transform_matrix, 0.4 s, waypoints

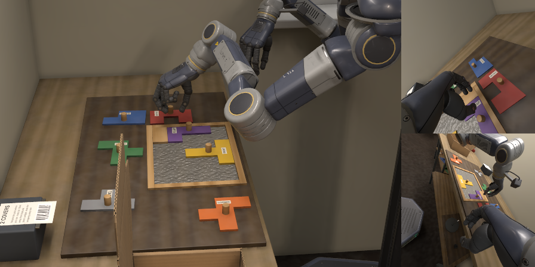R 333 -240 934, 0 0 -100, 49 87 0, 28, tips 15 26 124, 24 68 126, 6 68 126, -10 40 66, -21 39 60. L 548 -16 900, 3 3 -100, -99 -12 -3, 28, tips 15 -25 124, 23 -68 125, 6 -68 125, -10 -40 66, -21 -39 60. Base. Camera 270 1472 1650, 12 -87 -48, -99 -13 0
right matrix: -0.869 0.495 -0.001 0.333 0.495 0.869 0.004 -0.240 0.003 0.003 -1.000 0.934; gripper: 0.028; thumb: 0.015 0.026 0.124; index: 0.024 0.068 0.126; middle: 0.006 0.068 0.126; ring: -0.010 0.040 0.066; little: -0.021 0.039 0.060
left matrix: 0.123 -0.992 0.030 0.548 -0.992 -0.122 0.031 -0.016 -0.027 -0.033 -0.999 0.900; gripper: 0.028; thumb: 0.015 -0.025 0.124; index: 0.023 -0.068 0.125; middle: 0.006 -0.068 0.125; ring: -0.010 -0.040 0.066; little: -0.021 -0.039 0.060
base: 0.000 0.000 0.000

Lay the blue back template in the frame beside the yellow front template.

right matrix: -0.869 0.495 -0.002 0.333 0.495 0.869 0.004 -0.240 0.003 0.002 -1.000 0.934; thumb: 0.016 0.026 0.124
left matrix: 0.172 -0.985 0.003 0.690 -0.985 -0.172 0.005 -0.044 -0.004 -0.004 -1.000 0.891; index: 0.023 -0.069 0.125; middle: 0.006 -0.069 0.125; ring: -0.010 -0.040 0.065
